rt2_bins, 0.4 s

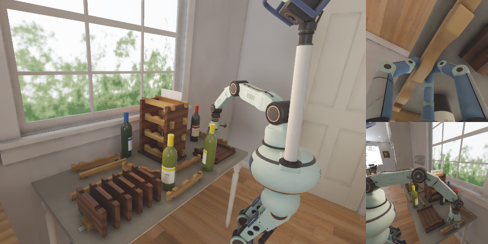R 449 -451 32, 0 1 -100, 25 97 1, 13, tips 0 -22 145, 6 9 141, -7 9 141. Base. Camera 13 1126 663, 40 -87 -30, -90 -44 7

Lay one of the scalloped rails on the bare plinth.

0 127 147 177 125 129 60 255 128 128 128 129 127 128 128 128 128 128 128 128
